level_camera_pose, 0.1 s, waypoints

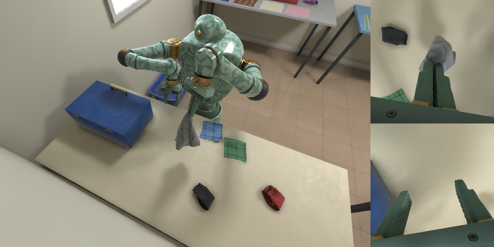R -74 774 674, -5 95 -32, 93 -7 -35, 60. L 33 531 418, -23 91 -35, -62 14 77, 2. Base. Camera 960, 1 83 56, 100 -1 0
R481694418495595468593493465060 L508633354477591465438514577002 B500500500

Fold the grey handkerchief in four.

R484686411501586449598490486060 L513628351475589461436515575000
